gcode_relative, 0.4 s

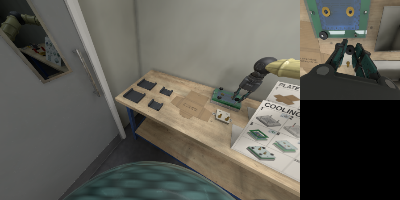R 656 -584 130, 0 1 -100, -74 -68 0, 24. Base. Camera 132 2 598, 72 3 -70, 4 -100 0

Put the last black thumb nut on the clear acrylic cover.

G91 G1 X12.9 Y-25.9 Z-18.0 A0.1 B-0.1 C5.9 S1.3
